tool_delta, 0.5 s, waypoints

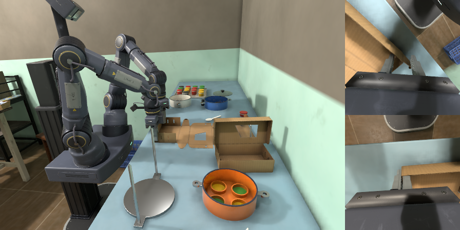R -103 430 798, 0 100 0, 15 0 99, 2. L -86 420 979, 0 100 0, -53 0 85, 40. Base. Camera 457, -2 38 93, 100 6 0

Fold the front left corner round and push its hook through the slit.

R500499502500500500498 L495495510500500548481 B500500500
